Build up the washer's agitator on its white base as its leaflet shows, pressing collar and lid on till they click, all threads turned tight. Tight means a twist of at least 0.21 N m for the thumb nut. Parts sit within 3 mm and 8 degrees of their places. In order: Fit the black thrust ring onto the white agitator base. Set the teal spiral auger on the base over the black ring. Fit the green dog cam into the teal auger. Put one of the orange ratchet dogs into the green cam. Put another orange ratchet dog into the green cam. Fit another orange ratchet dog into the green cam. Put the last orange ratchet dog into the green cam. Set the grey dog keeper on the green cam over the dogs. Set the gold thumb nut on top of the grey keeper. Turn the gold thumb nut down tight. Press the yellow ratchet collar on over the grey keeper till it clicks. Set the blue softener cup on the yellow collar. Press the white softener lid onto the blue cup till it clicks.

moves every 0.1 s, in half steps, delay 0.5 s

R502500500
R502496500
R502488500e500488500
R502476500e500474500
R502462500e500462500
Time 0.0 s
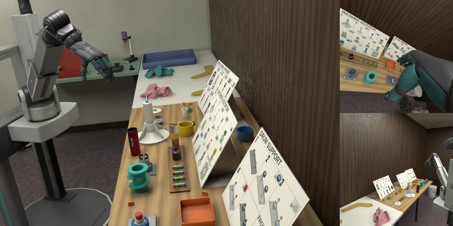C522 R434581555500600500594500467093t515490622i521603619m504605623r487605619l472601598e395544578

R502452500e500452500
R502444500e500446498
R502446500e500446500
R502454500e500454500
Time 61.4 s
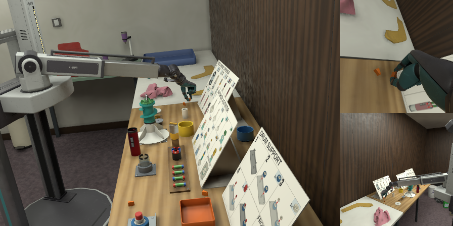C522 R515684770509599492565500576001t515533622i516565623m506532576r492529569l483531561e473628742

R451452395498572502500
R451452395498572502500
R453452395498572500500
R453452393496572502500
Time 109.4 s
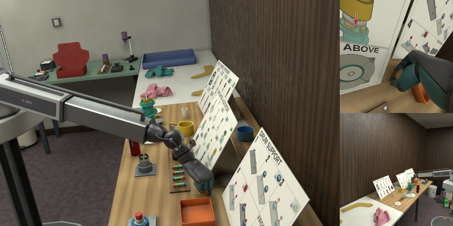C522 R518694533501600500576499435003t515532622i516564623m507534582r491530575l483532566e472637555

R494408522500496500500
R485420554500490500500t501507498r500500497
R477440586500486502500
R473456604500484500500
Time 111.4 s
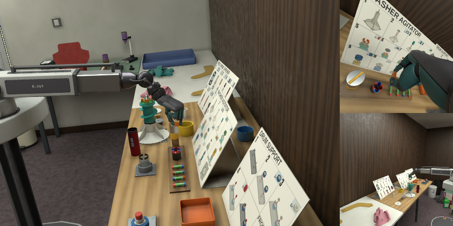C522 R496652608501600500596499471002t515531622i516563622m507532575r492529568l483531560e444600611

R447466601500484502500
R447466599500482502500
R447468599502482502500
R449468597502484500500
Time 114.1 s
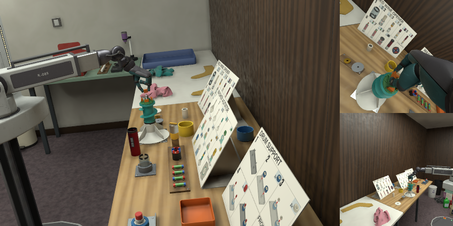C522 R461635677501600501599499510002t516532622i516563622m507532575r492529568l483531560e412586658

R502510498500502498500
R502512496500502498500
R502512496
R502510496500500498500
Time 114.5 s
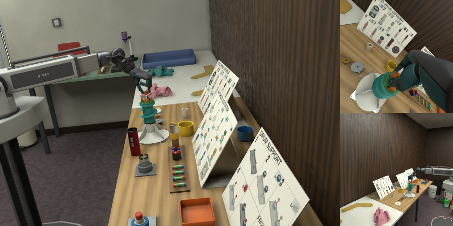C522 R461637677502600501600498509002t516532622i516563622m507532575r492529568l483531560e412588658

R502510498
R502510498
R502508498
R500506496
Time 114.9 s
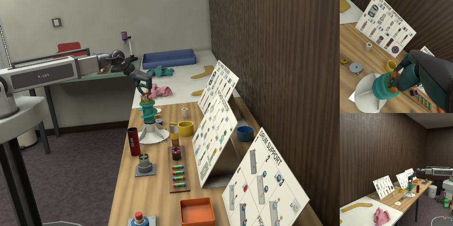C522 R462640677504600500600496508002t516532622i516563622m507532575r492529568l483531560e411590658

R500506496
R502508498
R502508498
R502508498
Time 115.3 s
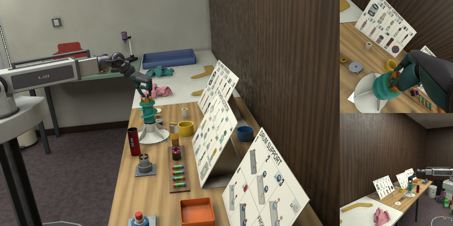C522 R462642677505600500600495508002t516532622i516563622m507532575r492529568l483531560e411592658

R502508498t499507497r500500498
R502508498
R502498498
hold
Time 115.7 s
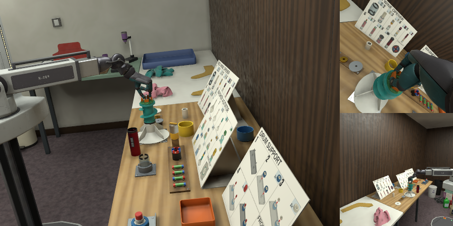C522 R462643677505600500600495508002t516532622i516563622m507532575r492529568l483531560e411594658

hold
hold
R502498496
hold
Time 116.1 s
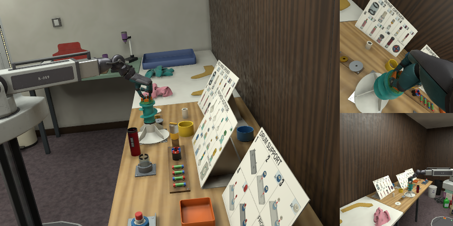C522 R462645677505600500600495508002t515531622i516563622m507532575r492529568l483531560e411595658

Rt500504499i500498499r500500499
Rt499500500i500501500r500500501l501500500
Rt500499500r499500500l500500499
Rr500500499l499500500
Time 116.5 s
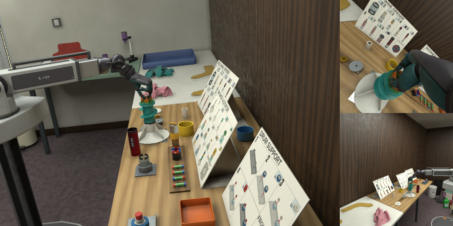C522 R462644677505600500600495508002t515531622i516563622m507532575r492529568l483531560e411594658

Rt500499500i500501500r500500499l500500501
Rt500499500l501500501
Rt500495500i499505501l501500500
Rt500496500
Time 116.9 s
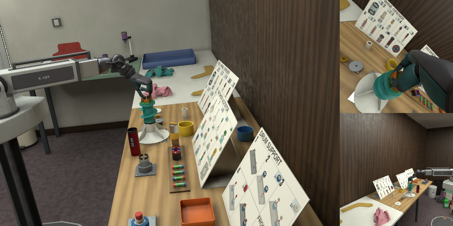C522 R462644677505600500600495508003t515530622i516563622m507532575r492529568l483531560e411594658

Rt500498500m500501503r500500503l500500504
Ri500502500m500502507r499500503l500501506
R500490498r499500503l500500505
R500470498m500502505r499501503
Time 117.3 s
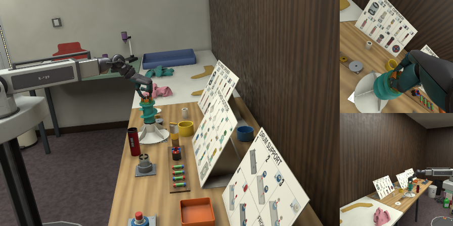C522 R462644677505600500600495508005t515529622i516564623m507532575r492529568l483531560e411594658

R502446498t500498500i500502500m500501503r500501503l500500502
R502424498t500494500i500506500m500502505r500501503l500501503
R504452514500498500500t500491500i500509500r500501503
R511516544500496502500t500489500i500510500r500501503l500501502
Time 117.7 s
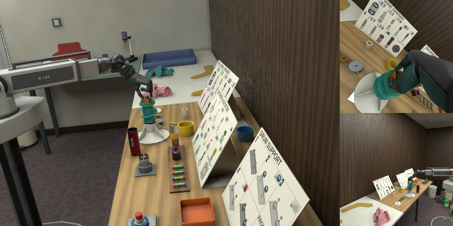C522 R462644677505600500600495508011t515525622i515569623m507533578r492529571l483531563e411594658

R519570568500494504500t500489500i500511499l500501502
R519592574500494504500t500489500i500511499l500501504
R517598572500494502500t500491500i500508499
R517598572500492502500
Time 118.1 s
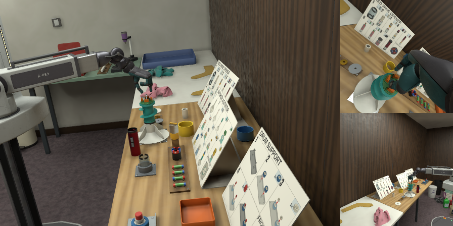C522 R462634677505600500600495508015t515524622i515572623m507535584r492530575l482531566e410586658

R517600570502492504500i500502500
R515602568502494504500
R513602556502496502500
R509604540502496500500
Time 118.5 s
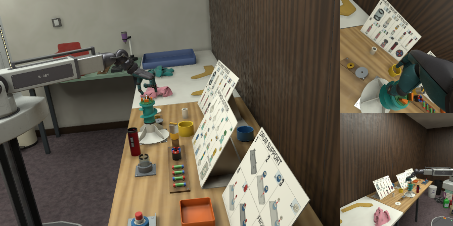C522 R465644689503600500599497511036t515510622i515585623m507536587r492531578l482532569e415593669

R506590520
R504566506
R500536500
R500516498
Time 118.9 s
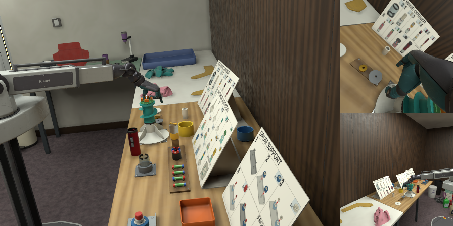C522 R468665705500600500599500516043t515505622i515590622m507536587r492531578l482532570e421611682

hold
hold
hold
R502512496
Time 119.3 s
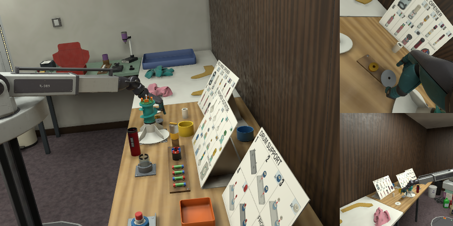C522 R469684711500600500598500518043t515505622i515590622m507536587r492531578l482532570e423627687

R504524494
R504528494
R502522496
R500512496
hold
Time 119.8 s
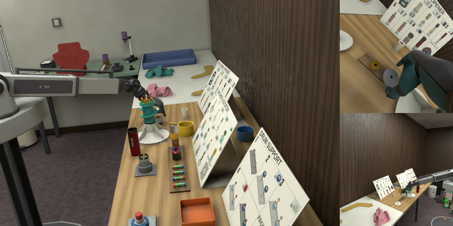C522 R469686711500600500598500518043t515505622i515590622m507536587r492531578l482532570e423629687

hold
R502500498t500502500i500498500
Rt500505500i500495501
Ri500496501
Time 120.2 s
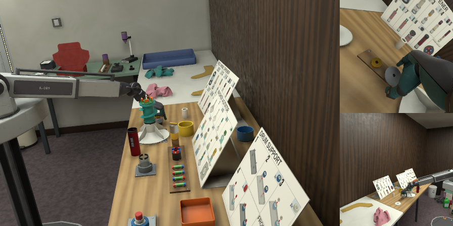C522 R469691710500600500598500518043t515505622i515590622m507536587r492531578l482532570e424633687

Ri500497500
Ri500496500
Ri500495500
Rt500501500i500493500
Rt500503500i500492500
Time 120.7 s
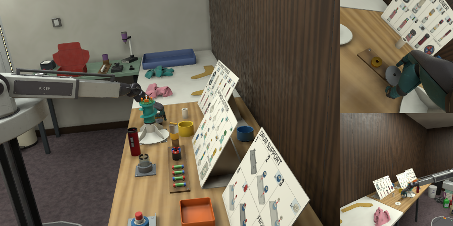C522 R469692710500600500598500518041t515507622i515588622m507536587r492531578l482532570e424634686

Rt500504500i500497500
Rt500502500i500496500
Rt500506499i500491500m500499497r500499497l501500498
Rt501509499i501488500m500498496r500499496l501499496
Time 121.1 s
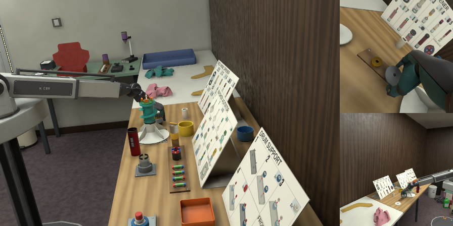C522 R469692710500600500598500518035t515510622i515582623m507536587r492531578l482532570e424634686

Rm500498496r500499496l502499496
Rt500509499i501487499m500498496r500499496l502499496
Rm500498496r500499496l501499496
Rm500499496r500499496l501499496
Rm500499496r500499496l501499496
R500496498m500499496r500499496l501500497
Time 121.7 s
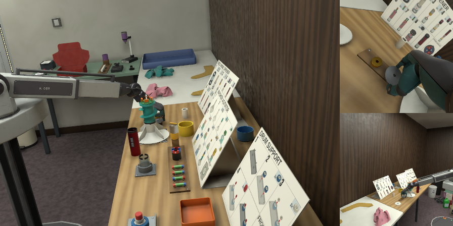C522 R469692710500600500598500518031t515512622i515580623m507535584r492531576l482532568e424634686

R500480498m500499496r500499496l500500497
R500460498m500499496r500499496
R500434498m500500496r500499496l500501498
R502416498
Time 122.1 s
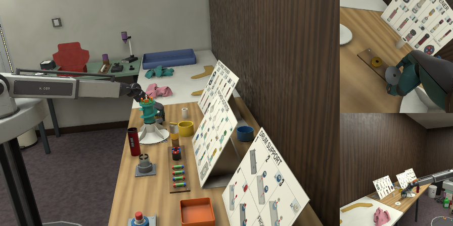C522 R469692710500600500598500518030t515512622i515579623m507533579r492530572l483530563e424634686

R502398498
R502386496m500500498r500501498
R506382486
R514386474
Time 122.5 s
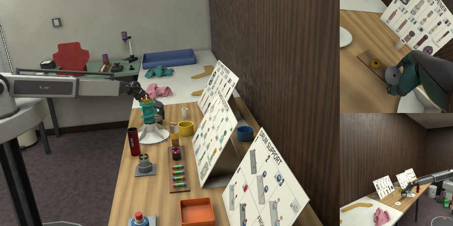C522 R469688710500600500598500518029t515512622i515579623m507532574r492528568l483530559e423630686

R523398450r499500498
R527412430
R519424412
R503432404
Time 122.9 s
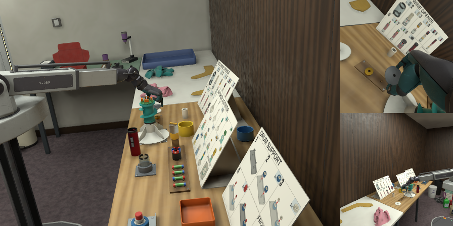C522 R469667710501600500598499518029t515512622i515579623m507532571r492528566l483531557e423612686

R485440400
R471448404
R467460410
R469474420
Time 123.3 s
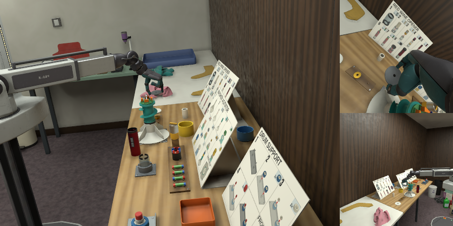C522 R473645701500600501598500518029t515512622i515579623m507532570r492528565l483531557e426594677

R481500448
R492522474
R500522492
hold
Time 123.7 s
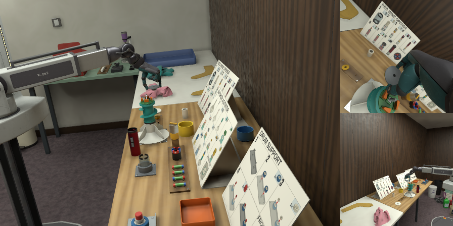C522 R471632681501600501598499518029t515512622i515579623m507532570r492528565l483531557e422583660

hold
hold
R498500498
R494502500
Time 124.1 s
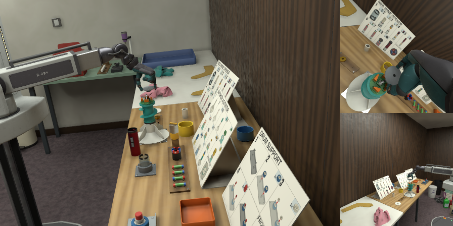C522 R466631670501600501598499518029t515512622i515579623m507532570r492528565l483531557e417582650

R492502502500500502500
R492502502
R490500502500498502500
R490502502
R492502504500500502500
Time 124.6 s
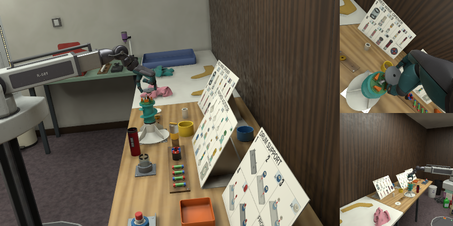C522 R466632669500600500598500518029t515512622i515579623m507532570r492528565l483531557e417583650

R494502502t499509499i502488500
R496502500
R500504498
R502506498
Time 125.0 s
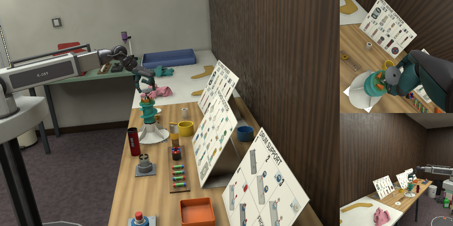C522 R464633670499600500598501519029t515512622i515579623m507532570r492528565l483531557e415583650

R502508496
R500510496
R500510498
R502510498
